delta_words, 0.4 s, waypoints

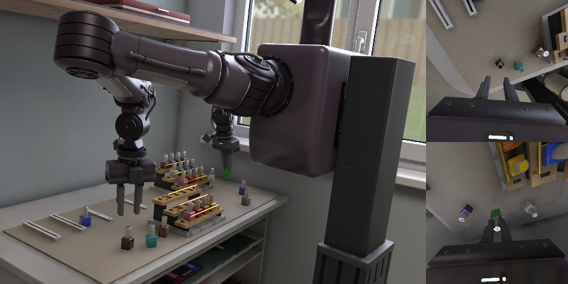R 93 374 1550, 18 97 17, -67 -1 75, 13. L -174 353 929, 0 100 0, 89 0 46, 29. Base. Camera 470, 2 18 98, 100 -9 0

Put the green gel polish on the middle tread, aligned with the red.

R left 42 up 35 near 122 tipnear 1 cw 27 tipleft 3 close 4 L left 1 tipaway 0 B500500500
